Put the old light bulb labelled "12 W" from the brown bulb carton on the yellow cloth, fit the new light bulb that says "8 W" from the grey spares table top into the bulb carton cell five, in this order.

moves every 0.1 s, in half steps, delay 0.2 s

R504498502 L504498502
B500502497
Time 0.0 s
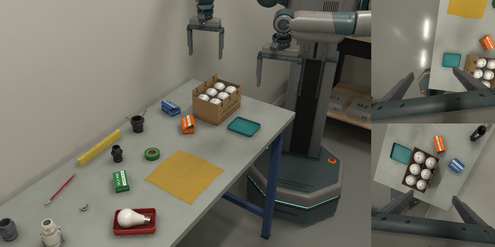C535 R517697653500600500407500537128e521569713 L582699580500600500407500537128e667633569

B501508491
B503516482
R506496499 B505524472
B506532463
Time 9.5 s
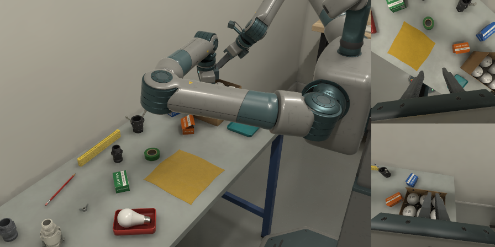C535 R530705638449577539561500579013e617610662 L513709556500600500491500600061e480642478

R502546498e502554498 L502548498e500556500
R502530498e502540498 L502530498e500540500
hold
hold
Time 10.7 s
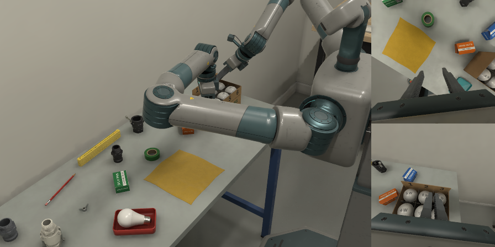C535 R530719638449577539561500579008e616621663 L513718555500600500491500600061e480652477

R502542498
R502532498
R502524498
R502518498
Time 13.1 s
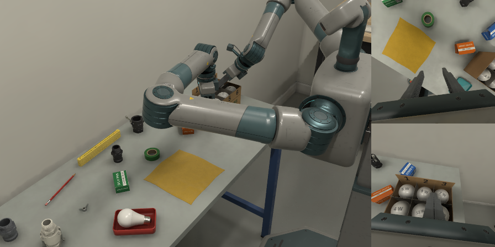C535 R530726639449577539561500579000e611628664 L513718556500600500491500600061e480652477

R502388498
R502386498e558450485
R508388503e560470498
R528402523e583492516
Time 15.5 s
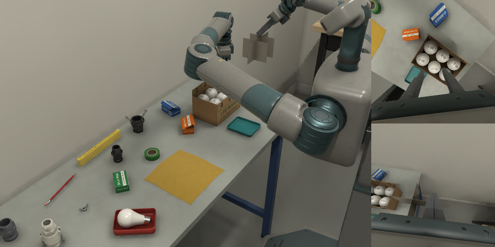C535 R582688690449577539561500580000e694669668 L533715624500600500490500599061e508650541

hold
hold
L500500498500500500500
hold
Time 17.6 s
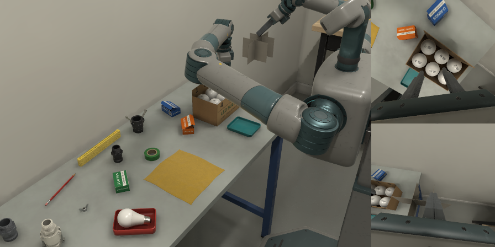C535 R582688690449577539561500580000e694668668 L533723625500600500490500599061e509656543

L500530496
L500528496
L500526496
L500524498
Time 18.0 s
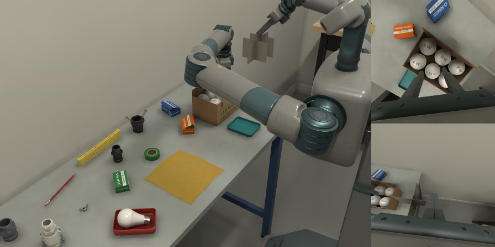C535 R582688690449577539561500580000e694668668 L534728625500600500490500599061e508659543

L500522498
L502522498
L502520496
L502516496
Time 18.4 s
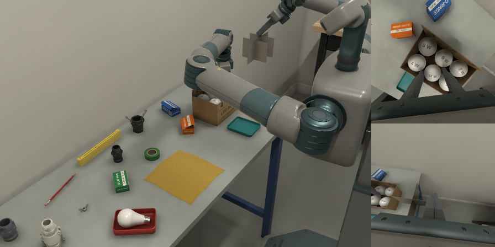C535 R582688690449577539561500580000e694668668 L533733625500600500490500599061e508661543

hold
hold
hold
hold
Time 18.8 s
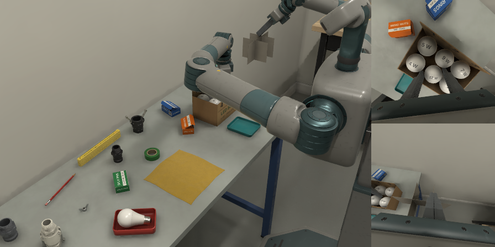C535 R582688690449577539561500580000e694668668 L534736625500600500490500599061e508663543

L500498498500502500497
hold
L500498498500500500497
hold
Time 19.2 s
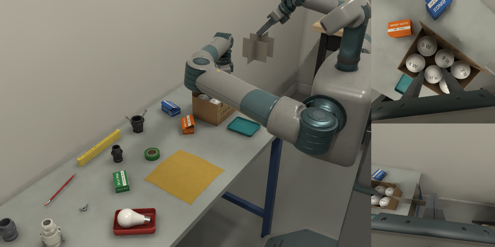C535 R582688690449577539561500580000e694668668 L534736625500600500490500599059e508663543

hold
L500498496
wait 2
L500490496
L500480496
L500456498
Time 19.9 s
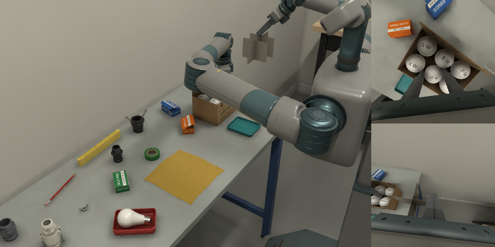C535 R582688690449577539561500580000e694668668 L534736625500600500490500599059e508663543

L502434498
L502410498
L502392496
L502382496
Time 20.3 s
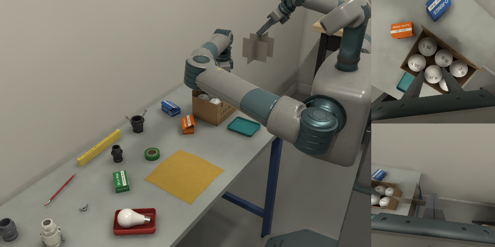C535 R582688690449577539561500580000e694668668 L533731625500600500490500599059e508660543

L501378494
L496380484500500498500
L489390465500500496500
L474420431501502492500
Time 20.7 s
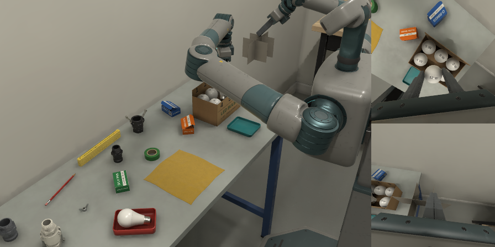C535 R582688690449577539561500580000e694668668 L533714625500600500490500599059e510650543

R500496496 L463454398501502488500e432482409
L454484375502502484500
L451500365502500484500
L451506361500500482500
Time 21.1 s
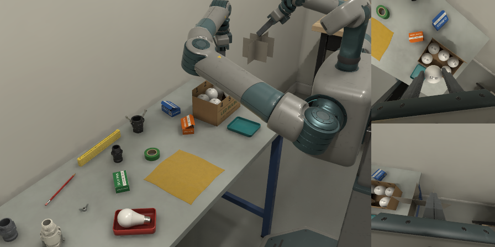C535 R582688690449577539561500580000e694668668 L530700615504600501491500600059e501643530

L451510361500500482500
L449510361500502482500
L449510359500502482500
L449510359500502482500
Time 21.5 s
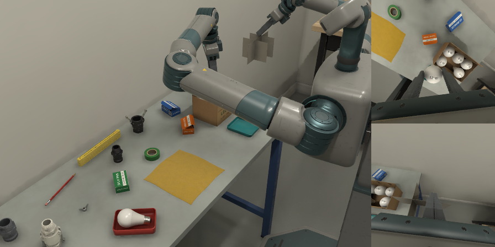C535 R582688690449577539561500580000e694669668 L522700596512599502491499600059e491646514

L449510359500502482500e459534358
L449510359500502482500
L449508361500500482500
L449508361500500482500
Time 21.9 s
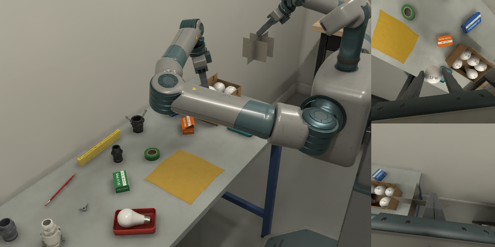C535 R582688690449577539561500580000e694669668 L513702572522597502492499600059e481653486

L449508361500502484500
L449508361500502484500
L451510361500502484500e508530368
L453520363500502482500
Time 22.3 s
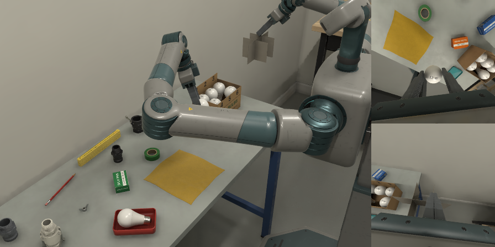C535 R582688690449577539561500580000e694669668 L506703554530595503492499600059e479658469

L454538371502502482500
L463570398
L475598429501500492500
L488604461
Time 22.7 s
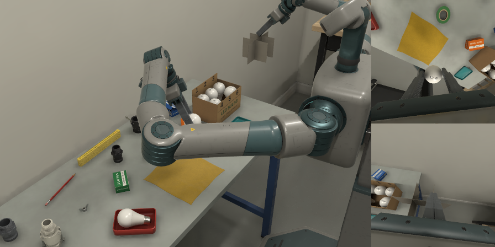C535 R582688690449577539561500580000e694669668 L498706533539592503493500600059e480664448

L496590482e503538484
L499560492e503524494
hold
hold
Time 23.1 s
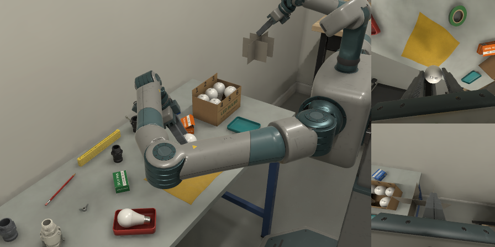C535 R582688690449577539561500580000e694669668 L494721524542591503493499600059e482672439

hold
hold
hold
hold
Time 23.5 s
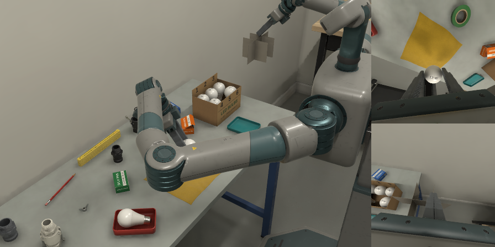C535 R582688690449577539561500580000e694669668 L494725524542591503493500600059e482674439

hold
L502498500
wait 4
L500510498
L500524498
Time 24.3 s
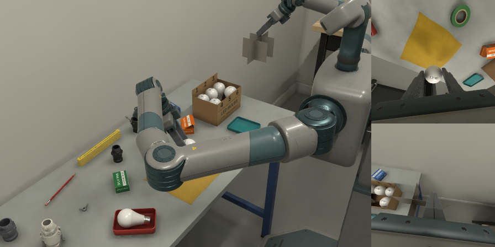C535 R582688690449577539561500580000e694669668 L494725524542591503493500600059e482674439

L500544498
L500556498
L494560495
L488556495
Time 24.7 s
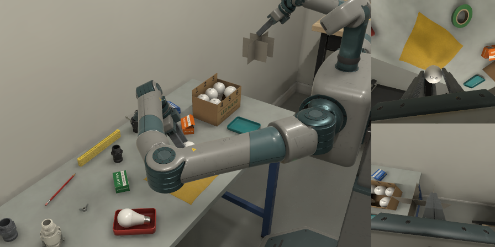C535 R582688690449577539561500580000e694669668 L494729524542591503493500600059e482675439

L476546496
L466536495
L460532494
L458532494
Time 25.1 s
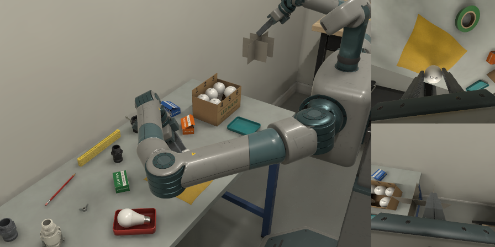C535 R582688690449577539561500580000e694669668 L491739524542591503493500600059e482680439

L462536494
L464538495
L470534497
L478530498
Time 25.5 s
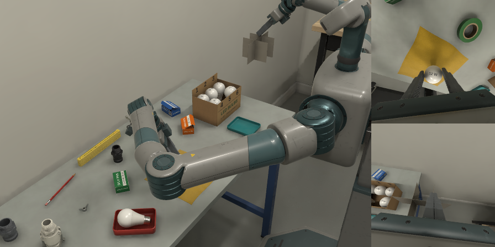C535 R582688690449577539561500580000e694669668 L485744523543590503493500600059e482683440

L486522497
L492516497e497500508
L494510497
hold
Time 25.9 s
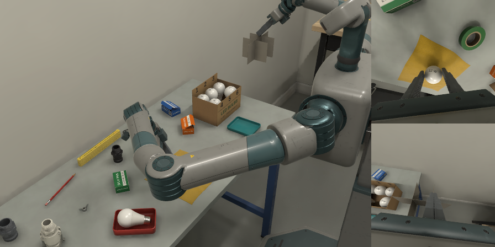C535 R582688690449577539561500580000e694669668 L482748523542590503493500600059e482684441

hold
hold
hold
L502498498500500500517
hold
